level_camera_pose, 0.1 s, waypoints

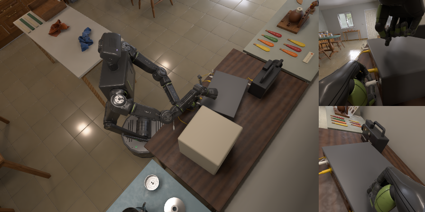R 205 1376 828, -1 97 24, 100 0 3, 0, tips 21 44 80, 17 47 124, 6 44 75, -10 41 66, -22 39 60. L 117 1474 809, 59 81 -1, -34 24 -91, 0, tips 16 -36 105, 19 -57 107, 7 -45 62, -10 -41 57, -22 -41 51. Base. Camera 1501, -12 87 48, 99 14 0
R551844457499597524600500503000t500500500i500500500m500500500r500500500l500500500 L529868452559581499466524409000t500500500i500500500m500500500r500500500l500500500 B500500500

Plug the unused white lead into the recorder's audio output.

Rt501501501i500501500l500500501 L532868450558581500469522408000t505481488i505520487r499499499
